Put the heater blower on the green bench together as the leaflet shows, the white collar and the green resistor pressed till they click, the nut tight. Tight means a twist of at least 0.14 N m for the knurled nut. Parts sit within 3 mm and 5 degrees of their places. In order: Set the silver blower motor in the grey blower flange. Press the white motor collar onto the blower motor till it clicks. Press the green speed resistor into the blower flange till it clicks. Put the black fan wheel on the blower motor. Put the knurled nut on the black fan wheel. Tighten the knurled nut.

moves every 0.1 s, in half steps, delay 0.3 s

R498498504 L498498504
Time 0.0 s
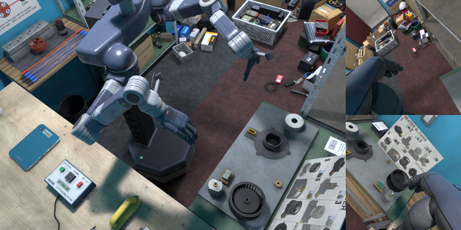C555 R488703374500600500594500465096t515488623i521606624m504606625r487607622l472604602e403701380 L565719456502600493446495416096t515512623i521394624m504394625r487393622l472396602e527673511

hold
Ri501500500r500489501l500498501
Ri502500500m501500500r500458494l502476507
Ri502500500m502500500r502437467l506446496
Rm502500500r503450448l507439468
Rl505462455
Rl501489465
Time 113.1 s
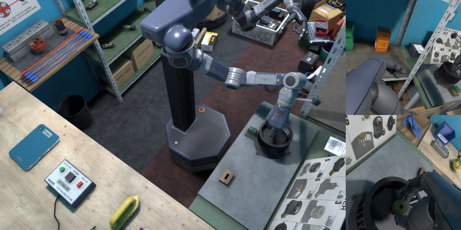C555 R588758400501600500439500421021t513528624i524564625m506564625r490543556l478541551e550745468 L622726515450557435421499561080t515501625i524406625m506406625r490460566l479461559e585758589

hold
R496502498502504500500
hold
hold
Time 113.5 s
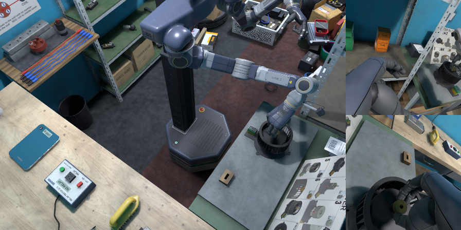C555 R588758400500600500416500445020t514528624i524564625m506563625r490543556l478541551e559731469 L622726515450557435421499561080t515501625i524406625m506406625r490460566l479461559e585759589

R496500500500500500500
hold
R496500498
hold
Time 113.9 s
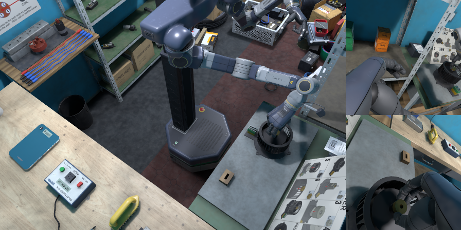C555 R588758400499600500416499446020t515528624i524564625m506563625r490543556l478541551e559730469 L622726515450557435421499561080t515501625i524406625m506406625r490460566l479461559e585759589

Rt502512497i499495498m500497498
R496502498500496498500t501505499i499498499m500499499
R496502498500488498500t500499500i500501500m500501500e500502512
R496502498500470498500t500498500i500502501m500502501e497508530
R498504498500452500500t500497500i500503501m500503501
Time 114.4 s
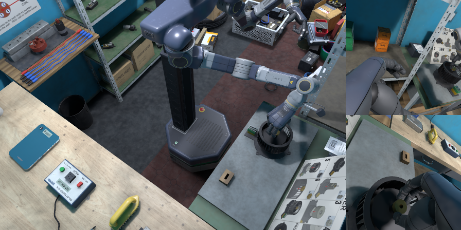C555 R588758400499600500416499446021t515528624i524565625m506564625r490543556l478541551e559730469 L622726515450557435421499561080t515501625i524406625m506406625r490460566l479461559e585759589

R498502500500432500500t500497500i500504500m500504500
R496500500500414500500t500497500e468550545
R496498502500404500500
R496500502500402500500t500499500i500502500m500502500r500499502l500499502
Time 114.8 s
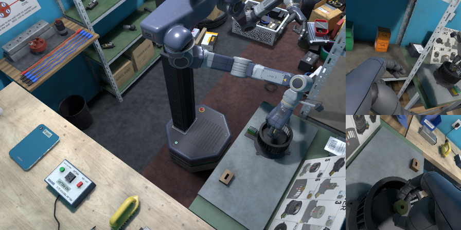C555 R588759400500600500434500425027t515525624i524567626m505566626r490543556l478541551e557734474 L622726515450557435421499561080t515501625i524406625m506406625r490460566l479461559e585759589

R496500500500400500500r500500504l500498505
R498500498500400500500m501502500r500499504l500499504
R498500498500400500500r500498506
R496500500500402500500l501499503
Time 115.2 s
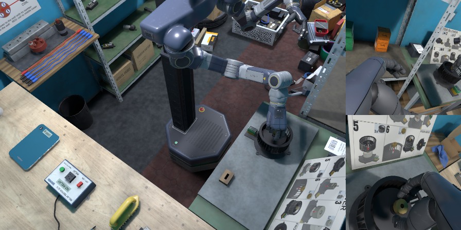C555 R588759400500600501500501400032t515523624i524570626m505570625r490542557l478541552e550744482 L622726515450557435421499561080t515501625i524406625m506406625r490460566l479461559e586759589

R496500500500400498500r500499504
R496502500500400498500l501499503e512490442
R496502500500400500500r500500502
R498500500502400500500
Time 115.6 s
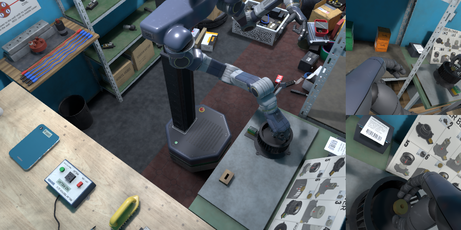C555 R588759400499600500569501427033t515523624i524571626m506571625r490540564l478539557e547749479 L622726515450557435421499561080t515501625i524406625m506406625r490460566l479461559e586759589

R498500500502400500500l500501501e513470416
R496500500502402500500
R496500500502420500500l500500501
R494500498502446500500e521456467
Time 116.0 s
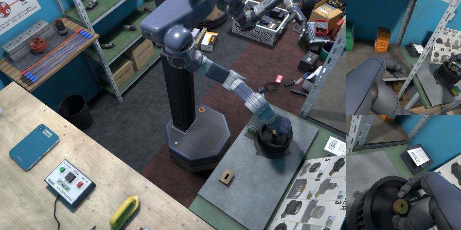C555 R588759400500600499600500494033t515523624i524571626m506571625r490540566l479539559e549747464 L622726515450557435421499561080t515501625i524406625m506406625r490460566l479461559e585759589

R496498498502460500500e550416502
R500498504500462500500e552402508
R500498506500460500500e534414499
R496500502500446500500e523408479
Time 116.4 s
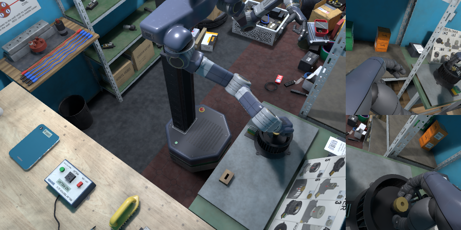C555 R588760399500600500589500545033t515523624i524571626m506571625r490540566l479539560e552739452 L622726515450557435421499561080t515501625i524406625m506406625r490460566l479461559e585759589

R494500498500422502500e514392459
R498498500500414500500e502402452
R498496500500422500500e492430452
R498496500498442500500e489454464 Le504498500
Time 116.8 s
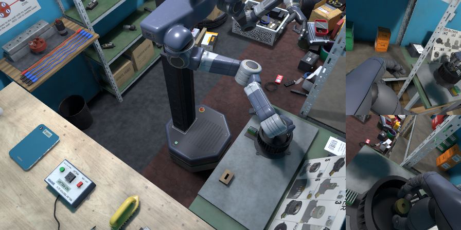C555 R588760400500600501566500575033t515523624i524571626m506571625r490540566l479539560e560719451 L622726515450557435421499561080t515501625i524406625m506406625r490460566l479461559e585759589

R496496500498462500500e493472476
R496498500500478500500
R496498500500492500500
hold
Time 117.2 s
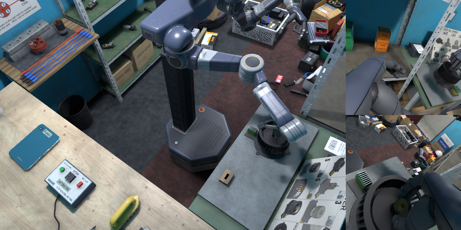C555 R589759400500600500519500598033t515523624i524571626m506571625r490540566l479539560e560702442 L622726515450557435421499561080t515501625i524406625m506406625r490460566l479461559e585759589

hold
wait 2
R496500500
R496502502
hold
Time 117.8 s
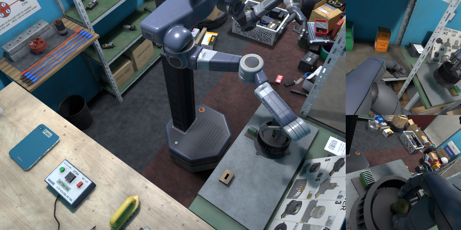C555 R588759400500600500513500599033t515523624i524571626m506571625r490540566l479539560e559701441 L622726515450557435421499561080t515501625i524406625m506406625r490460566l479461559e585759589

hold
Ri500498500m500499500
Rt500508500i500494500m500495500
Rt500510500
Rt500504500i500494500m500495500
Rt500498500i500495500m500495500
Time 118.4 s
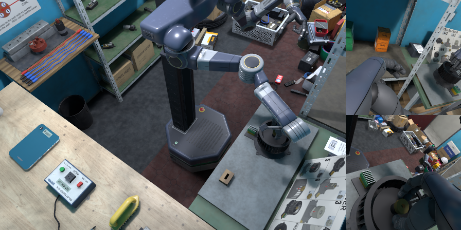C555 R588760400500600500513500599033t515523624i524571626m506571625r490540566l479539560e559701441 L622726515450557435421499561080t515501625i524406625m506406625r490460566l479461559e585759589

Rt500503499i499498499m500498499
Rt501510497i499497498m500497498r500500498l500501498
Rt501516496i499495498m500495498r500500497l501500497
Ri499494498m499494498r500500497l501500497
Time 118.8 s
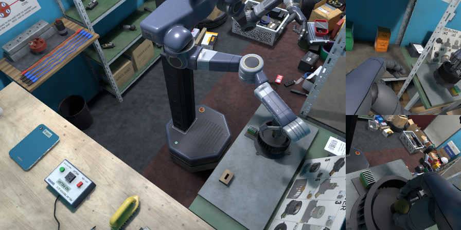C555 R588760400500600500513500599023t515527624i524565626m506566626r490540566l479539560e559701441 L622726515450557435421499561080t515501625i524406625m506406625r490460566l479461559e585759589

R496498500500512500500r500500497l501501497
R496498502500532500500i499493498r500500497l501500497e504488512
R498498502500556500500r500500497l500500498
R498498502500578500500m500493497r500500497l500500498
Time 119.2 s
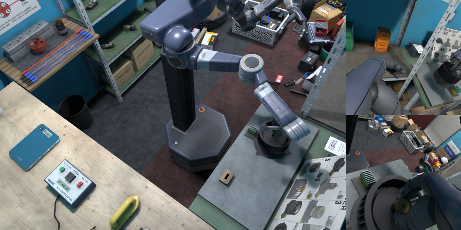C555 R588760400500600500513500599021t515529624i524564625m506566625r490540563l479539557e559701441 L622726515450557435421499561080t515501625i524406625m506406625r490460566l479461559e585759589

R498498500500592498500e514472553
R498498500500598498500r500501497l500501498
R498498502500600500500
R498498500498602502500e511480582
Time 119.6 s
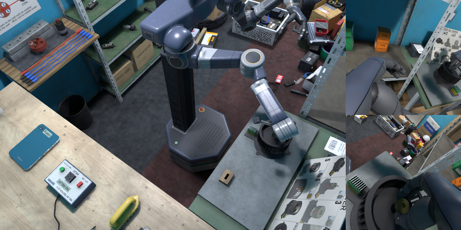C555 R588760400499600500551500586020t514529624i524564625m506566625r490540560l479540554e561698447 L622726515450557435421499561080t515501625i524406625m506406625r490460566l479461559e586759589

R498498500498602502500t503513497r499501499l500501499
R498498500500600500500e498482590
R496498500500600500500
R496498500500602500500t502513496m500494498r500501499e488500600
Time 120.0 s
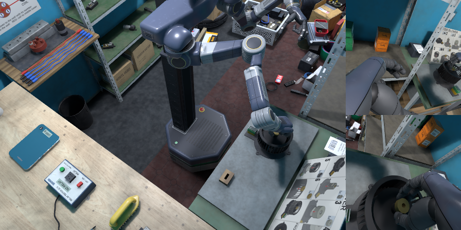C555 R588760400500600500596500527020t514529624i524564625m506566625r490541557l479540552e564693462 L622726515450557435421499561080t515501625i524406625m506406625r490460566l479461559e585758589

R496498500498594500500
R496498500498580502500e481488565
R496498498500572502500
R498498498498570500500
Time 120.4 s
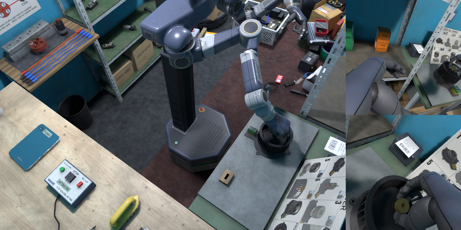C555 R588760400500600501588500452020t515530624i524564625m506566625r490542557l478541551e563691483 L622726515450557435421499561080t515501625i524406625m506406625r490460566l479461559e585758589

R498498498498568500500
R498498498500566500500
R496496498500570500500e498590510
R496496498500580500500e496616496
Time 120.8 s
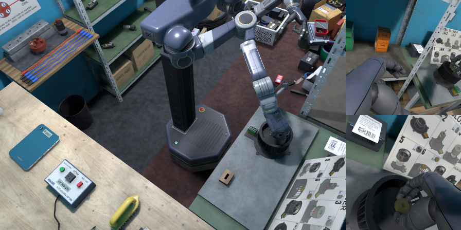C555 R588760400500600501547500412020t515530624i525565625m506566625r490542556l478541551e560691496 L622726515450557435421499561080t515501625i524406625m506406625r490460566l479461559e586759589

R496498498500588500500
R496498498500596500500
R496498498500596500500
R494498498502586500500e523490425
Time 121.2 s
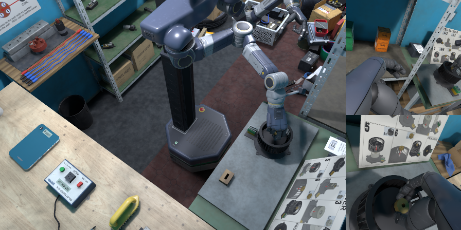C555 R588760400500600500495500400020t515530624i524564625m506566625r490542556l478541551e559710499 L622726515450557435421499561080t515501625i524406625m506406625r490460566l479461559e586759589

R494498498502570500500
R494496500502552500500e514474445
R494496500502534500500
R494496500502516498500
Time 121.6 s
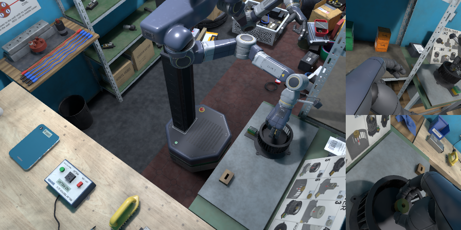C555 R589760400500600499434499425020t515529624i524564625m506565625r490542556l478541551e562714486 L622726515450557435421499561080t515501625i524406625m506406625r490460566l479461559e585759589

hold
hold
R496498500502494500500t501509498i499496499m500496499
R496498500500486500500t500502500i500499500m500499500
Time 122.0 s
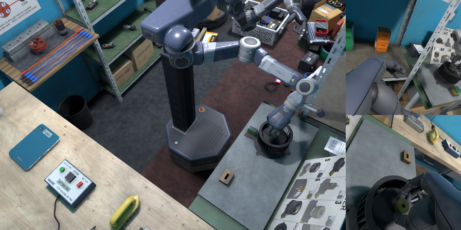C555 R588760400499600499416499446020t514529624i524564625m506565625r490542556l478541551e564711479 L622726515450557435421499561080t515501625i524406625m506406625r490460566l479461559e585759589

R496498500500468500500t500499500i500501500m500501500
R496498500500448500500t500498500i500502500m500503500e490506550
R496498500500426500500t499498500i500504500m500504500
R496498502500412500500t499498499i500504500m500504500e481498567
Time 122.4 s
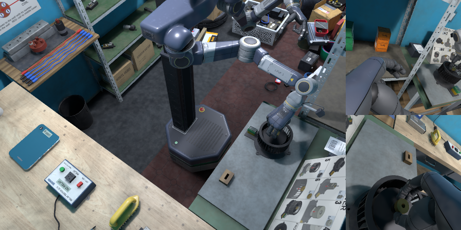C555 R588760400500600500419500442021t515528624i524564625m506565625r490542556l478541551e564711480 L622726515450557435421499561080t515501625i524406625m506406625r490460566l479461559e585759589

R496498502500408498500i500503500
R498498500500408498500i500502500r500500501l500500501
R498500500500414500500t500499500i500502500r500500503e495456524
R498500500498424500500r500499503l501498505
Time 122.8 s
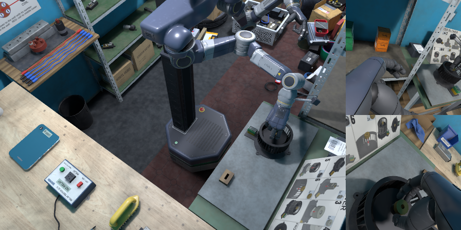C555 R588760400500600500458500409029t515525624i524568625m506569625r490542556l478541551e560712493 L622726515450557435421499561080t515501625i524406625m506406625r490460566l479461559e586759589

R496500500498428500500t500499501i499501500r500498507l500499503
R496498500500428500500r500499505l501497504e509464480
R496498500500426500500l501498503
R496500500500422500500r500500502l501499503
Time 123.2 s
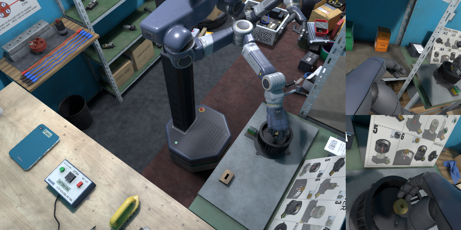C555 R588759400500600500521500402032t515523624i524570625m506570625r490542559l478541553e559703499 L622726515450557435421499561080t515501625i524406625m506406625r490460566l479461559e586759589

R496498498500414500500m501501500r500500502
R498498500500406500500
R498498500500402498500r500500501l500501501e518500407
R496500500500400498500e512500400
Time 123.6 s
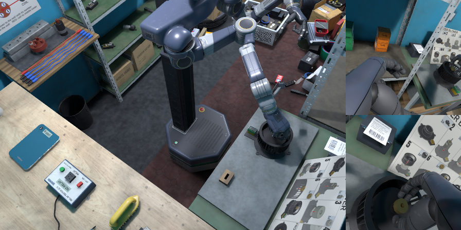C555 R588759400499600500570501428032t515523625i523571625m506570625r490541564l479538558e561697492 L622726515450557435421499561080t515501625i524406625m506406625r490460566l479461559e586759589

R496500500502400500500
R496502500502400500500e498514404
R496500500502398500500 Le508502502
R496498502502398500500e485518415
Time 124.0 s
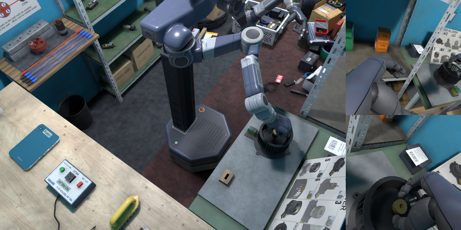C555 R588759400500600499600500492033t515523625i523571625m507571625r490540566l479539559e565697473 L622726515450557435421499561080t515501625i524406625m506406625r490460566l479461559e585758589

R494498502502400502500
R494498500500406502500e483508433 Le502498500
R494502500500418500500
R498498502502434498500e486498457
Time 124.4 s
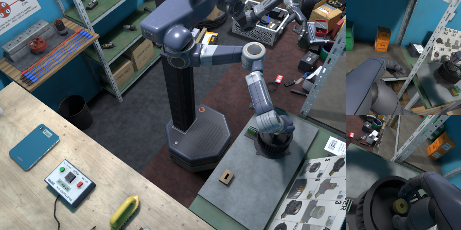C555 R589759400500600500577500563033t515523625i523571625m507571625r490540566l479539559e563700454 L622726515450557435421499561080t515501625i524406625m506406625r490460566l479461559e585759589

R496500502502454500500e489490470
R498496500500474500500
R498498500500488500500e496492490 Le502498498
hold
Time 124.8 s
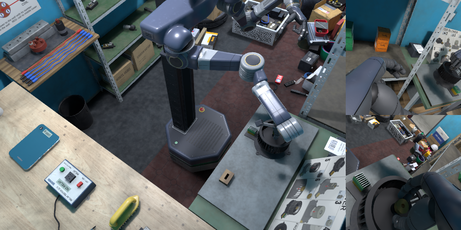C555 R588759400500600500526500597033t515523625i523571625m507571625r490540566l479539559e560702443 L622726515450557435421499561080t515501625i524406625m506406625r490460566l479461559e585759589

hold
Rt500503500i500499500m500498500
Rt500506500i500491500m500495500
Ri500496500
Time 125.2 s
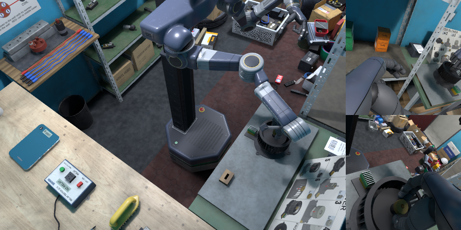C555 R588759400500600500513500599033t515523625i523571625m507571625r490540566l479539559e559700441 L622726515450557435421499561080t515501625i524406625m506406625r490460566l479461559e585759589

Rt500505500i500495500m500495500
Rt501500500i500501500m500495500
Rt501504498i500498499m500498499
Rt501510497i499495499m499497498r500500498l500500498
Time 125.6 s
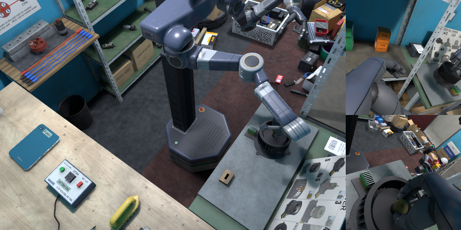C555 R588759400500600500513500599023t515528625i524565625m507567626r490540566l479539559e559700441 L622726515450557435421499561080t515501625i524406625m506406625r490460566l479461559e585759589

Rt501516496i499493498m499494497r500500497
Rt501514496l501500497
R496498500500514500500r500500497
R498498502500534500500r500500497l501501498
R498498502500558500500m500493498l501501498
R498498500498580500500r500500497l500500498e514480541
